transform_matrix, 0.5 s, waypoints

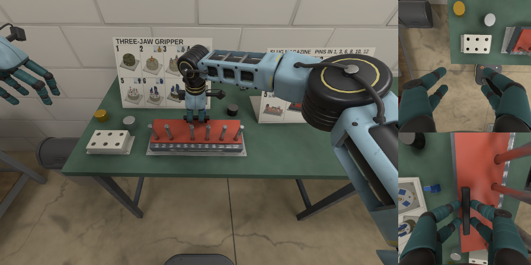R 569 12 119, 13 -1 -99, -99 3 -13, 14, tips 19 -14 130, 19 16 131, -19 17 131, -19 -13 130. L 473 413 289, 1 0 -100, 0 -100 0, 64, tips 18 40 131, 19 -40 131, -19 -40 131, -19 40 131. Base. Head 0 50. Camera 131 2 553, 64 0 -77, 0 -100 0
right matrix: -0.029 -0.991 0.128 0.569 -1.000 0.029 -0.005 0.012 0.001 -0.128 -0.992 0.119; gripper: 0.014; thumb: 0.019 -0.014 0.130; index: 0.019 0.016 0.131; middle: -0.019 0.017 0.131; ring: -0.019 -0.013 0.130
left matrix: 1.000 -0.004 0.006 0.473 -0.004 -1.000 0.000 0.413 0.006 0.000 -1.000 0.289; gripper: 0.064; thumb: 0.018 0.040 0.131; index: 0.019 -0.040 0.131; middle: -0.019 -0.040 0.131; ring: -0.019 0.040 0.131
base: 0.000 0.000 0.000
head: 0.000 0.872

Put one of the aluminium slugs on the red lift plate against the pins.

right matrix: -0.029 -0.992 0.125 0.568 -1.000 0.029 -0.005 0.011 0.001 -0.125 -0.992 0.130; gripper: 0.025; thumb: 0.019 -0.020 0.130; index: 0.019 0.021 0.131; middle: -0.019 0.022 0.131; ring: -0.019 -0.021 0.131
left matrix: 1.000 -0.004 0.006 0.473 -0.004 -1.000 0.001 0.413 0.006 -0.001 -1.000 0.289; ring: -0.019 0.041 0.131
